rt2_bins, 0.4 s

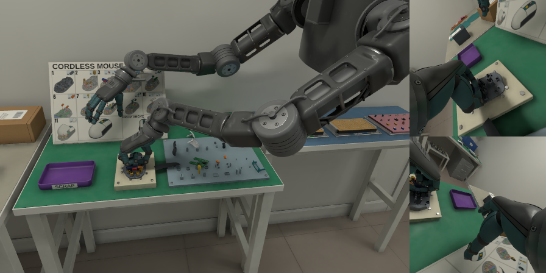R 717 -188 113, 23 -2 -97, 71 68 16, 96, tips 15 -12 123, 21 106 124, 4 106 125, -13 107 122. L 627 -13 20, 1 0 -100, -100 2 -1, 3, tips 17 -33 106, 18 -58 108, 7 -43 69, -10 -41 62. Base. Camera 581 784 587, -19 -84 -50, -98 19 5

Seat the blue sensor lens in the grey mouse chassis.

0 128 128 128 128 128 128 0 128 128 128 128 128 128 128 128 128 128 128 128 128 128 126 128 129 128 254 128 128 128 128 128 128 128 128 128 128 128 128 128 128 128
